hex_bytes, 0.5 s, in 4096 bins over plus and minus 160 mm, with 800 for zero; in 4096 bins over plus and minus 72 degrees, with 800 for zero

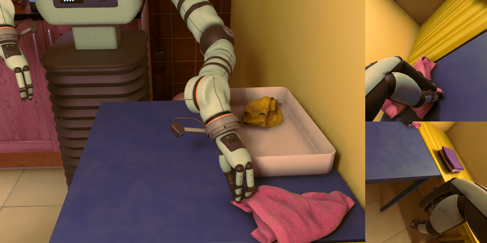R -367 349 791, 0 100 -1, 52 -1 -85, 22, tips 13 22 105, 18 57 106, 4 57 105. L 100 450 542, 12 97 -21, -46 24 85, 0, tips 13 -31 105, 18 -43 106, 5 -41 103. Base. Camera 1271, 0 48 88, 100 1 0

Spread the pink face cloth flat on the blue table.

801803800800800800B908008008008008008008008008009FDA915A57127F87D9FFF8037F27FA800800800800800800800800800
